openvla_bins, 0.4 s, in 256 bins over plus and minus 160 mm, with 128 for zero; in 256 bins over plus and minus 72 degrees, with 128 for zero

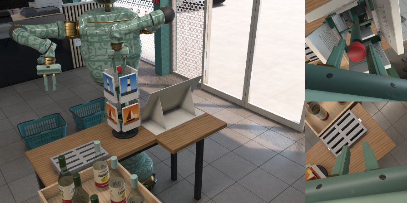R -511 -64 1535, 9 100 -2, -99 8 -11, 26. L -180 -175 1684, 5 89 44, 100 -5 0, 42. Base. Camera 1772, -3 -89 -46

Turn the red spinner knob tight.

128 128 128 128 128 128 60 128 128 129 125 51 89 97 128 128 128
